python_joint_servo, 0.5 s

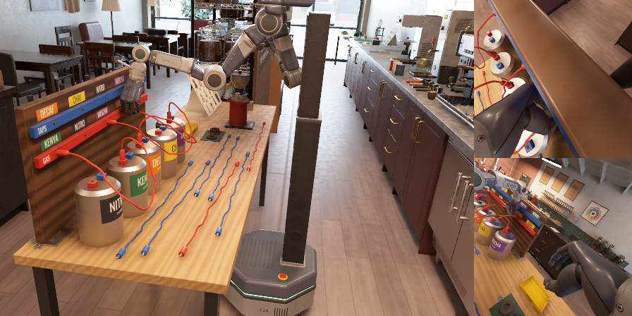R joints -4 -21 66 128 86 -96 -56, 292 -271 397, 37 30 -88, 78 41 47, 26, tips 15 26 124, 21 67 125, 4 67 125, -12 68 121, -28 70 109. L joints 8 46 6 57 -12 -89 77, 624 308 278, 17 -45 -88, -10 -89 44, 11, tips 13 -33 125, 20 -59 127, 2 -58 127, -13 -50 122, -27 -50 109. Torso joints 826. Base. Camera -55 1833 734, 13 -92 -37, -99 -16 4
right.servo_j([-0.066, -0.359, 1.160, 2.242, 1.506, -1.679, -0.983])
right.gripper.move(0.026)
right.move_thumb(0.015, 0.026, 0.124)
right.move_index(0.021, 0.067, 0.125)
right.move_middle(0.004, 0.067, 0.125)
right.move_ring(-0.012, 0.068, 0.121)
right.move_little(-0.028, 0.070, 0.109)
left.servo_j([0.136, 0.800, 0.098, 0.992, -0.204, -1.552, 1.341])
left.gripper.move(0.011)
left.move_thumb(0.013, -0.033, 0.125)
left.move_index(0.020, -0.059, 0.127)
left.move_middle(0.002, -0.058, 0.127)
left.move_ring(-0.013, -0.050, 0.122)
left.move_little(-0.027, -0.050, 0.109)
torso.move(0.826)
base.move(0.000, 0.000, 0.000)

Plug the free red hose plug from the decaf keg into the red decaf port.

right.servo_j([-0.062, -0.362, 1.161, 2.243, 1.512, -1.681, -0.985])
right.move_ring(-0.012, 0.069, 0.121)
right.move_little(-0.027, 0.069, 0.109)
left.servo_j([0.135, 0.794, 0.098, 1.000, -0.201, -1.551, 1.341])
left.gripper.move(0.029)
left.move_thumb(0.015, -0.025, 0.123)
left.move_index(0.021, -0.069, 0.124)
left.move_middle(0.004, -0.068, 0.125)
left.move_ring(-0.012, -0.068, 0.121)
left.move_little(-0.028, -0.070, 0.110)
